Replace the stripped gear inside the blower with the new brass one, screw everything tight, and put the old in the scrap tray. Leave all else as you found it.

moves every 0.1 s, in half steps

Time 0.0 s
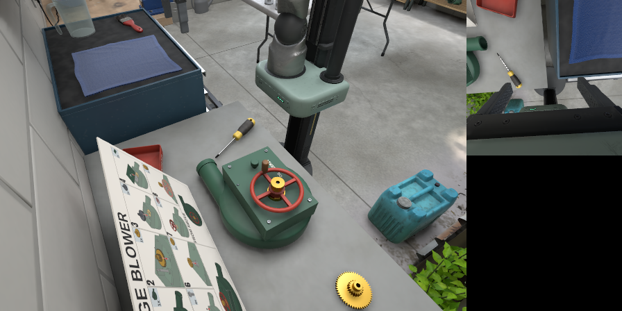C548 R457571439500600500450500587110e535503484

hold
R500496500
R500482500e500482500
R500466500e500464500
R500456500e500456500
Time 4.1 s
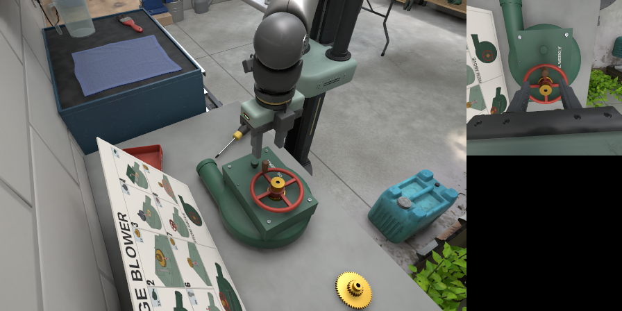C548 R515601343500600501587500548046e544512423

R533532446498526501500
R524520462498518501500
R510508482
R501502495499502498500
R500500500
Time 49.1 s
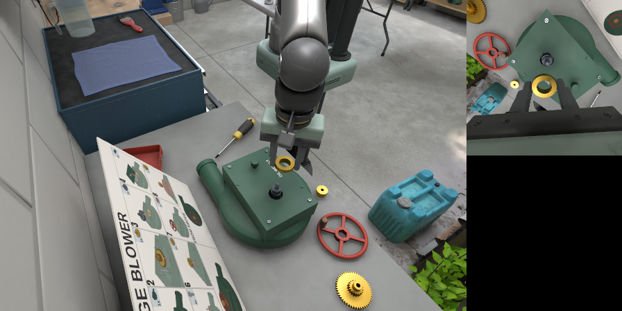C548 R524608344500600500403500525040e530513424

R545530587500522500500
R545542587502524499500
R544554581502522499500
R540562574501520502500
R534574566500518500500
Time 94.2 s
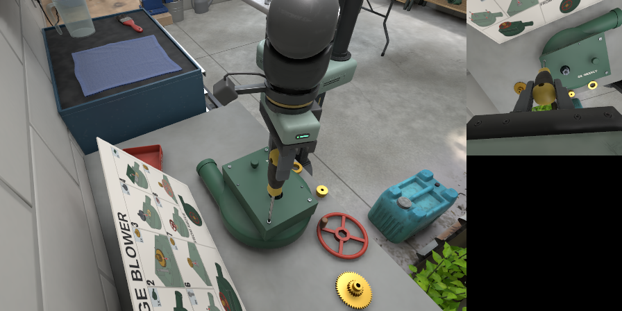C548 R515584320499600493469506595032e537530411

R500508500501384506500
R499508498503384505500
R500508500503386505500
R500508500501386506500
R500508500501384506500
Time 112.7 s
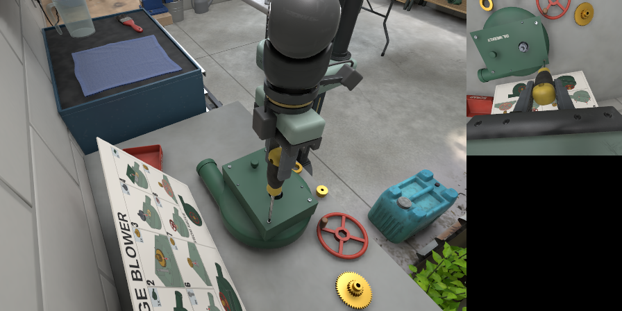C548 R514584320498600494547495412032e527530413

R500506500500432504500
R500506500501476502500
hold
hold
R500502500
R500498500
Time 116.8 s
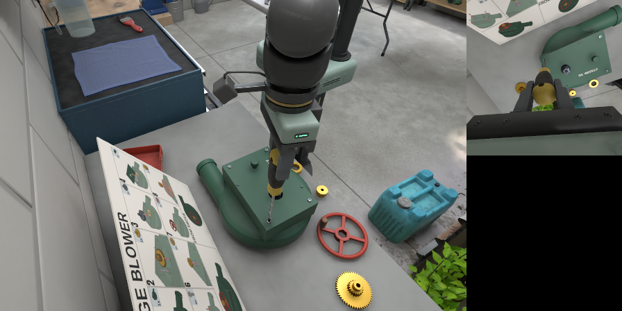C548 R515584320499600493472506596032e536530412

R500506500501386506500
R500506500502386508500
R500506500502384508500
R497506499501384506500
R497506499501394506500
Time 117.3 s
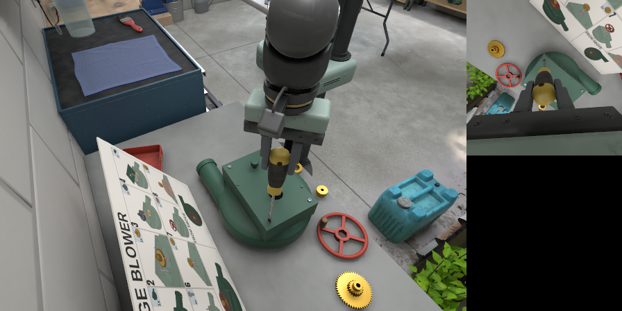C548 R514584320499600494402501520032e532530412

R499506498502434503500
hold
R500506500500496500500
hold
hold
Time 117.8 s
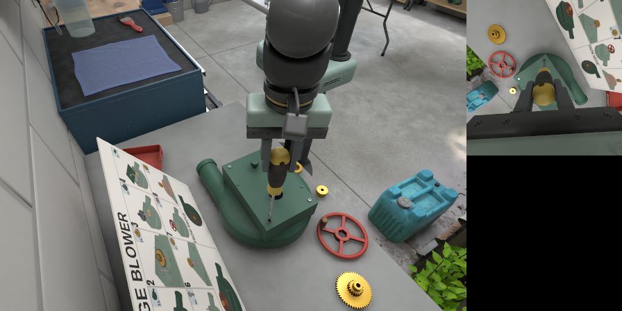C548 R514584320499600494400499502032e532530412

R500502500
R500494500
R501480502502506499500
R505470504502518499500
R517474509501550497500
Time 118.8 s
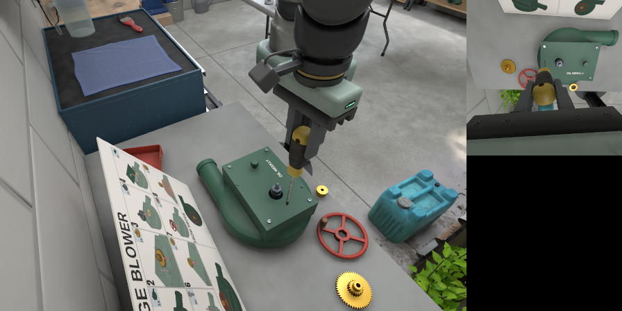C548 R524576325500600497451503587032e539523415

R533494513502598496500
R532498514501600497500
R533500516501600497500
R533500516502598496500
R530504512503596498500
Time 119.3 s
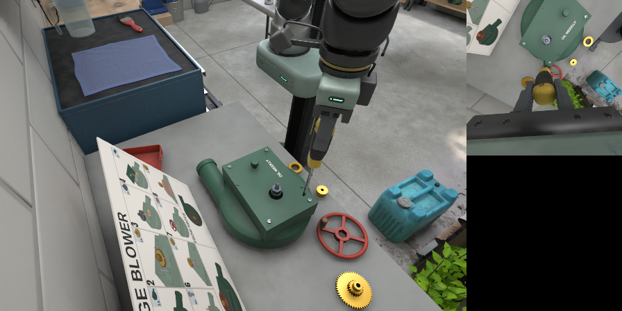C548 R533576328500600498543501590032e547518419

R530506512502592499500
R524504509500570500500
R514500508502546499500
R507502503502524499500
R503500501500508500500
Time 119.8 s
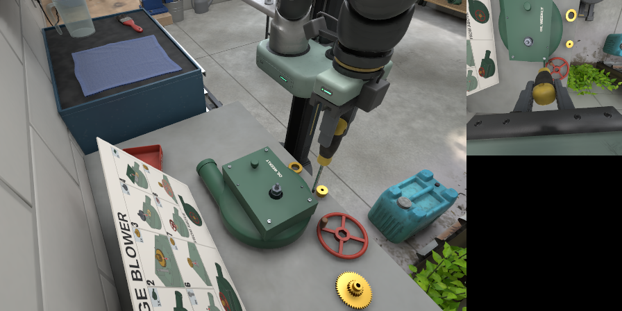C548 R538577330500600499580500560032e552516420

hold
hold
R498514501
R498526501
R500530500
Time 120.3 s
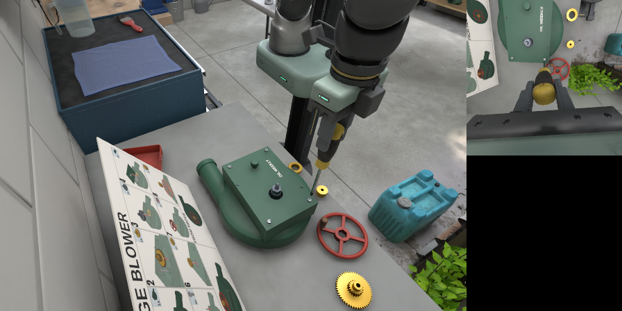C548 R538580330500600499580500560032e553516420

R500528500
R500522500
R500512500
R500506500e509502499
R500508500500492500500
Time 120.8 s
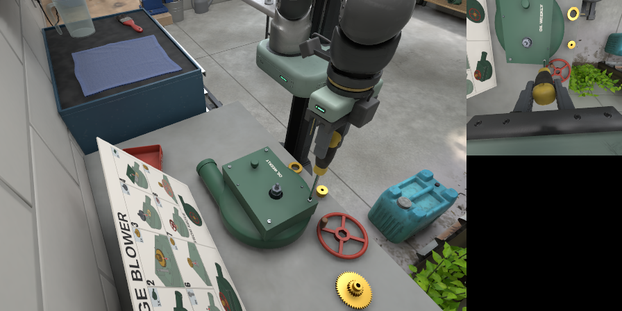C548 R538584331501600499580500561032e554516420

R500508500500452500500
R500508500500408500500
R500508500500388500500
R500508500500384500500
R500508500500384500500
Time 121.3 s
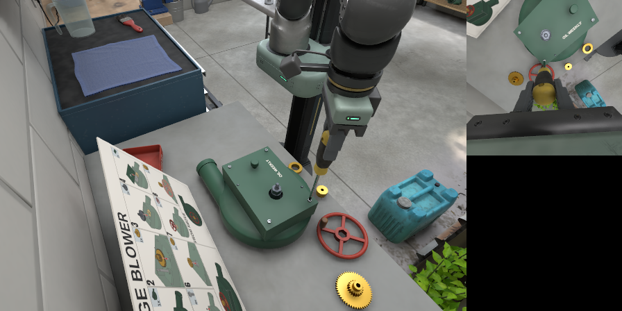C548 R538584331501600499501501600032e550515420

R500508500500384500500
R500508500500384500500
R500506500502384499500
R500506500502384499500
R500506500500384500500
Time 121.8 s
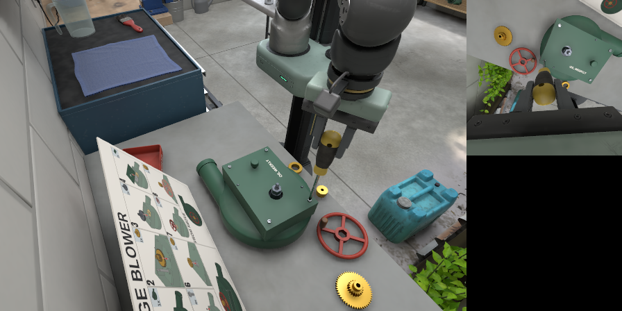C548 R538584331501600500411500545032e543516420

R498506501500384500500
R498506501502384499500
R498506501502384499500
R500506500500386500500
R500506500501384502500
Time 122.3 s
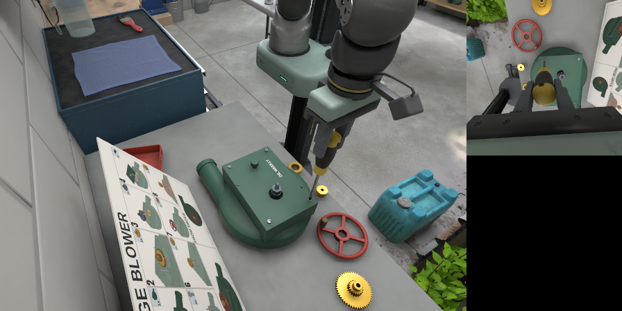C548 R538584331500600500420500440032e538516420

R500506500501384502500
R497506499502384499500
R497506499502384499500
R498506501500384500500
R498506501500386500500
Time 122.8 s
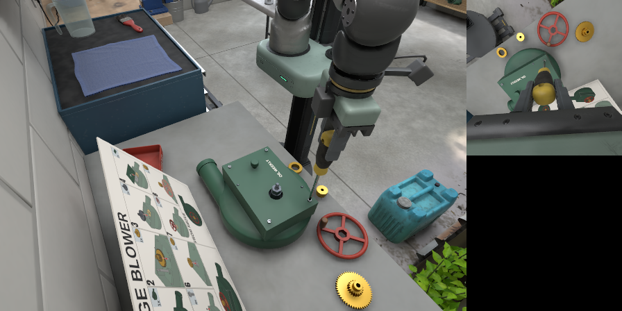C548 R538584331499600500519500402032e532517420

R498506501500386500500
R499506498500392500500
R500506500501432502500
hold
R498506501500496500500
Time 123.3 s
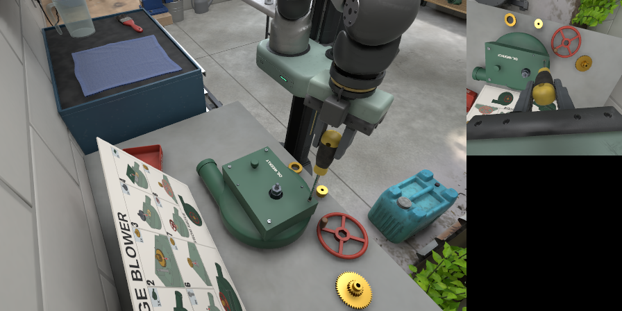C548 R538584331499600499573500431032e528518420

R497506499
hold
hold
R500502500
R498498501
R498494501
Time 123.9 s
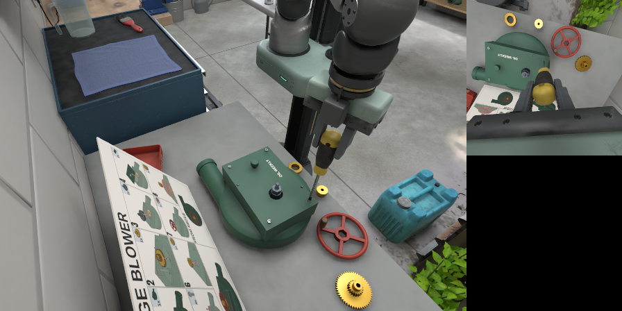C548 R538584331499600499573500432032e528518421

R498492501500510500500
R499494498500550500500
R502498499500592500500
R503498501500610500500
R500500500501614502500
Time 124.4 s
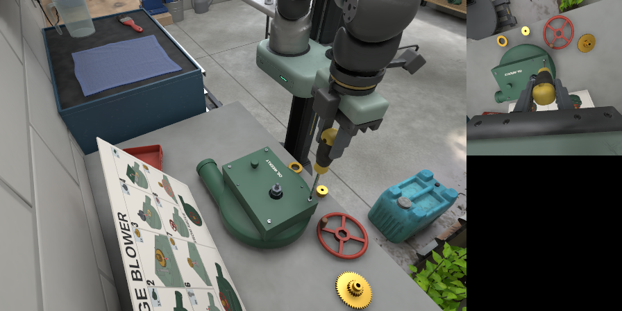C548 R538583331499600500522500402032e531517421

R500500500500614500500
R500500500500614500500
R499498503500614500500
R500500500500614500500e525496499
R500500500500614500500
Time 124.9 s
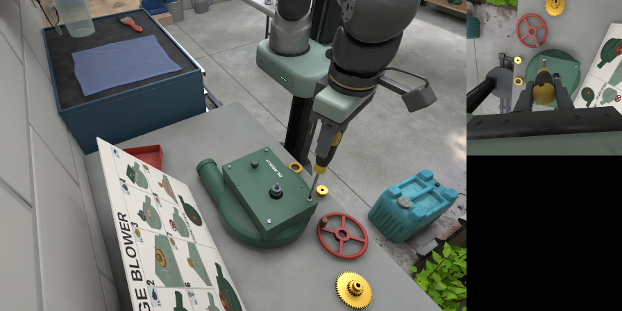C548 R538583331499600501422500437032e537516420

R503500501500614500500
R500500500500616500500
R500500500500616500500
R500500500500614500500
R500500500499614498500
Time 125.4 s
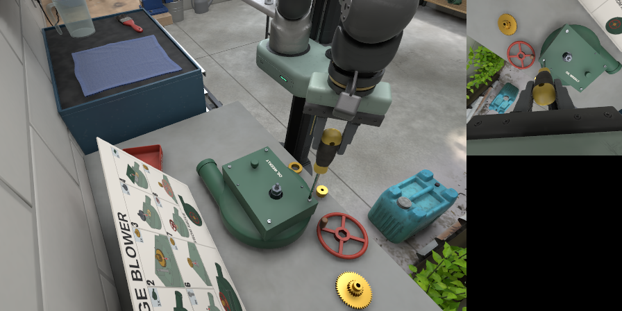C548 R538583331500600501409500542032e543515420

R500500500499614498500
R502500499500614500500
R502500499500614500500
R500500500500614500500
R500500500500614500500
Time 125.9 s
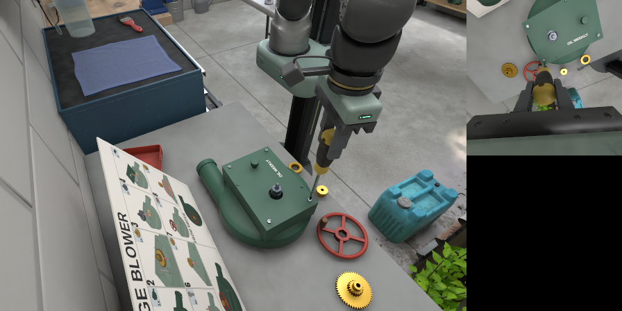C548 R538583331501600499496501600032e548515420

R500500500500616500500
R500500500500616500500
R500500500500606500500
R500504500500564500500
R500506500500520500500
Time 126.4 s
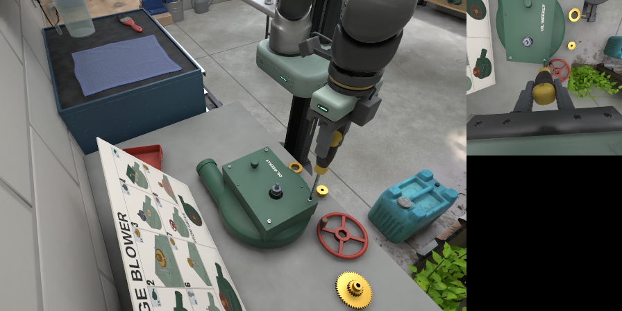C548 R538584331500600499579500561032e553516420

R497506499500504500500
R500508500500492500500
R500506500500450500500
R500506500500406500500
R500506500500388500500
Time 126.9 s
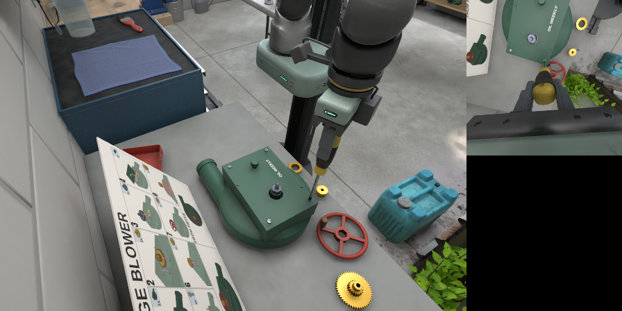C548 R538584331500600499553501585032e551516420

R500506500500384500500e484500500
R500506500500384500500
R500506500500384500500
R498506501500382500500
R498506501500382500500
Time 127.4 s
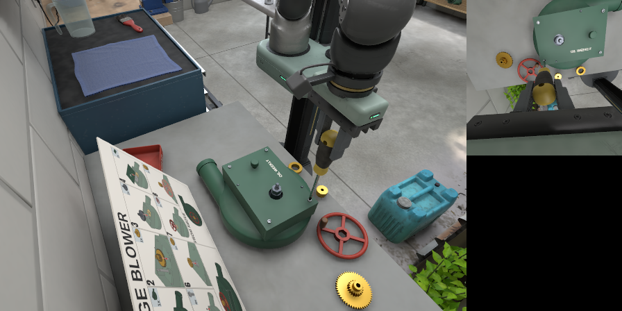C548 R538584331501600500448501585032e546515420

R500506500502384499500
R500506500502384499500
R500506500500384500500
R500506500500384500500
R500506500500382500500
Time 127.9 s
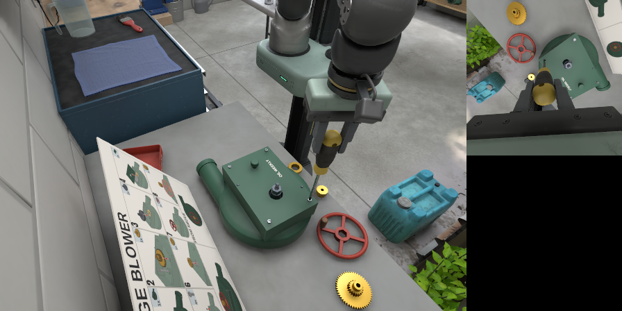C548 R538584331500600500400500492032e540516420

R498506501502382499500
R498506501500384500500
R500506500501384502500
R499506498501384502500
R497506499502384499500
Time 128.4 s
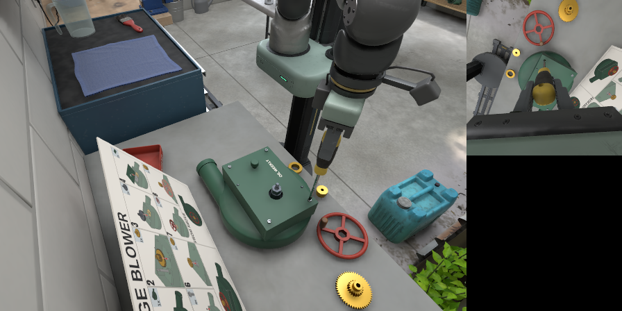C548 R538584331499600501463500407032e535517420

R497506499502382499500
R500506500500382500500
R500506500500384500500
R498506501500392500500
R498506501500432500500
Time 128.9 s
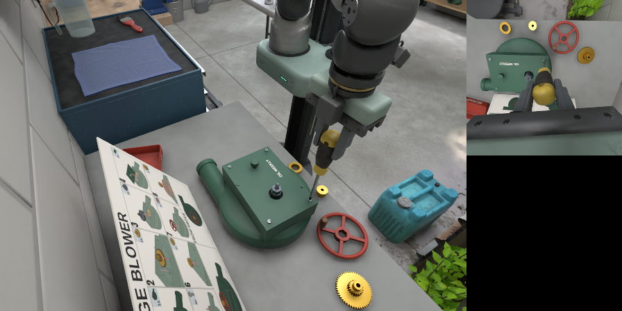C548 R538584331499600499565500424032e529518421

hold
hold
hold
R499502498
R499498498
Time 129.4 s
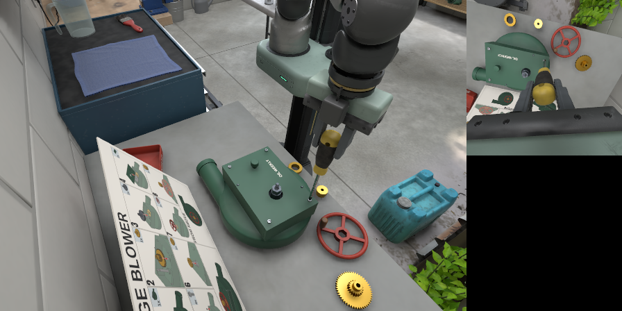C548 R538584330499600500572500431032e528518421

R500494500
R500492500500506500500
R500494500500548500500
R498498501500592500500
R501498502500610500500
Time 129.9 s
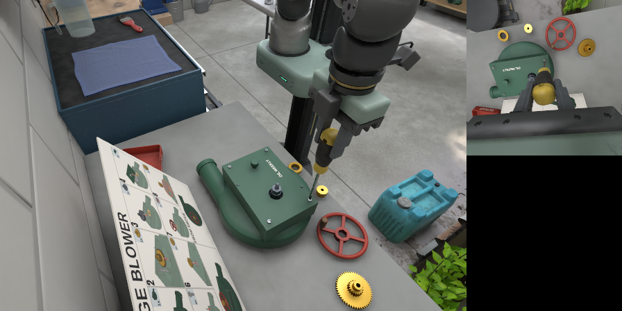C548 R538583331499600500533500406032e530517421

R501500502500614500500
R500500500500614500500
R500500500500614500500
R502500499502614499500
R500500500502616499500
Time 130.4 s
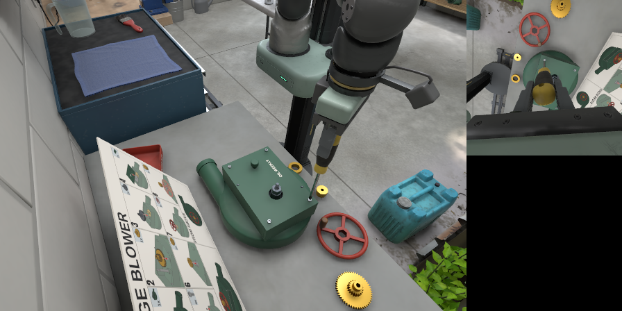C548 R538583331500600501430501429032e535517420

R500500500500616500500
R501498502500614500500
R501498502500614500500
R500500500500614500500
R500500500500614500500e527498498
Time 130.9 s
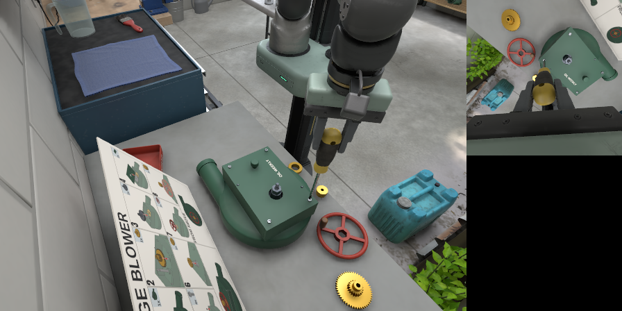C548 R538583331501600500405501531032e541515420

R502500499502614499500
R502500499500614500500
R500502500500614500500
R500500500500614500500
R500500500500614500500
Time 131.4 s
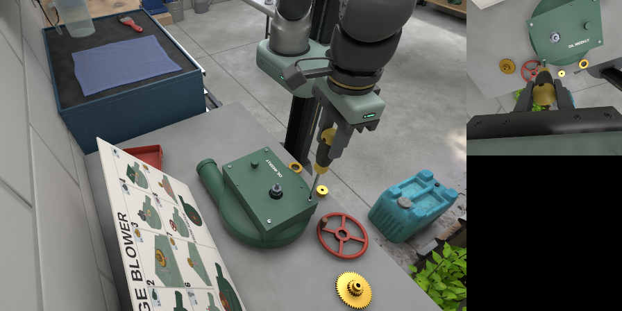C548 R538583331501600500486501599032e547515420

R500500500500616500500
R499498498500614500500
R499500498500614500500
R500502500500606500500
R500504500500566500500
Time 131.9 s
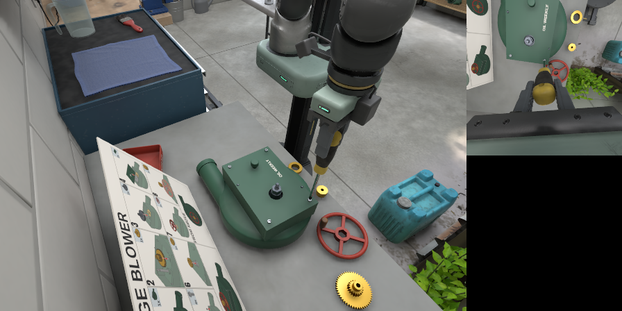C548 R538583331500600499577500563032e552516420

R500506500
R500506500
R500508500500492500500
R500508500500450500500
R500508500500406500500
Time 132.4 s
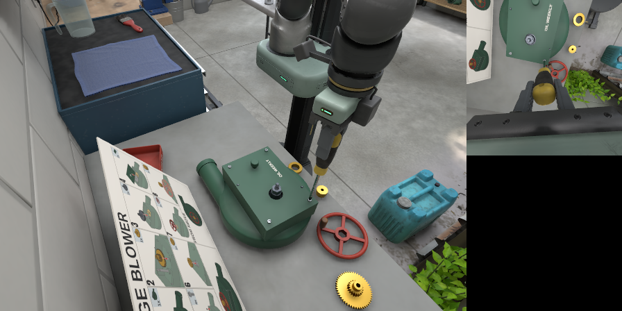C548 R538584331500600499562501579032e552516420

R500506500500388500500
R500506500500384500500
R498506501500384500500
R498506501500384500500
R500506500500382500500
